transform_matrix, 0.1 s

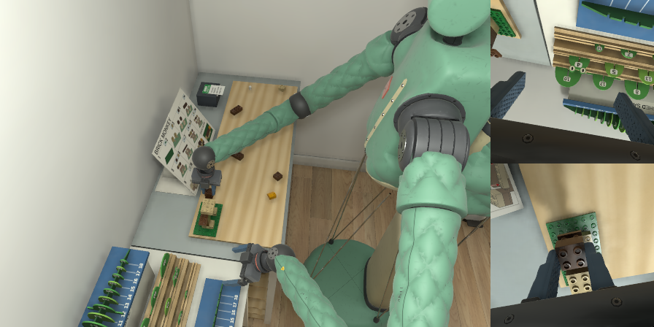R 717 75 891, 0 0 -100, -100 -9 0, 31. L 533 393 950, 77 0 -64, 0 100 0, 110. Base. Camera 358 891 2112, 16 -62 -77, -97 -23 -1
right matrix: 0.091 -0.996 -0.001 0.717 -0.996 -0.091 0.001 0.075 -0.001 0.001 -1.000 0.891; gripper: 0.031
left matrix: -0.643 0.004 0.765 0.533 0.001 1.000 -0.004 0.393 -0.765 -0.002 -0.643 0.950; gripper: 0.110
base: 0.000 0.000 0.000

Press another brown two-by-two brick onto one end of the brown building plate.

right matrix: 0.091 -0.996 0.000 0.716 -0.996 -0.091 0.001 0.074 -0.001 -0.001 -1.000 0.884; gripper: 0.000
left matrix: -0.643 0.004 0.766 0.533 0.002 1.000 -0.004 0.393 -0.766 -0.001 -0.643 0.950
